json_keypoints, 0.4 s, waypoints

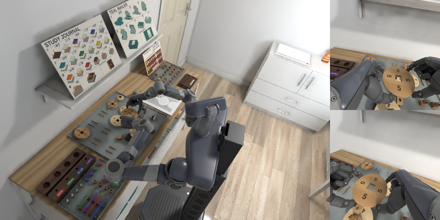R 490 -207 190, 8 46 -88, 99 -11 4, 45, tips 14 5 124, 15 86 125, 6 44 69, -10 41 61, -22 40 55. L 482 -118 188, 20 -66 -72, -96 -27 -2, 45, tips 14 -5 125, 14 -88 125, 6 -44 69, -10 -41 61, -22 -40 55. Base. Camera 106 822 1321, 12 -70 -70, -94 -31 15
{"right": {"points": [479.8, -261.7, 295.8, 457.5, -203.0, 188.5, 522.2, -210.3, 190.9], "thumb": [13.9, 4.9, 124.4], "index": [14.6, 86.5, 125.2], "middle": [6.4, 43.5, 69.0], "ring": [-10.0, 40.7, 61.0], "little": [-21.8, 39.5, 55.4]}, "left": {"points": [457.2, -38.7, 274.6, 450.1, -127.0, 187.4, 513.1, -109.4, 189.0], "thumb": [14.1, -5.4, 124.6], "index": [14.5, -88.1, 125.5], "middle": [6.1, -43.6, 69.0], "ring": [-9.6, -40.8, 61.1], "little": [-21.6, -40.2, 55.2]}, "base": [0.0, 0.0, 0.000]}

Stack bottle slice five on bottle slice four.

{"right": {"points": [411.3, -239.2, 288.2, 393.7, -181.1, 181.7, 443.9, -185.3, 183.0], "thumb": [15.2, 8.0, 124.8], "index": [15.6, 82.5, 125.9], "middle": [6.3, 43.5, 68.9], "ring": [-10.0, 40.8, 60.8], "little": [-21.5, 39.5, 55.9]}, "left": {"points": [384.4, -19.1, 267.0, 385.5, -105.7, 180.2, 434.0, -91.4, 181.3], "thumb": [16.0, -9.5, 124.9], "index": [15.4, -84.1, 125.8], "middle": [6.0, -43.6, 69.6], "ring": [-9.8, -40.7, 61.9], "little": [-21.4, -40.2, 55.1]}, "base": [0.0, 0.1, 0.000]}
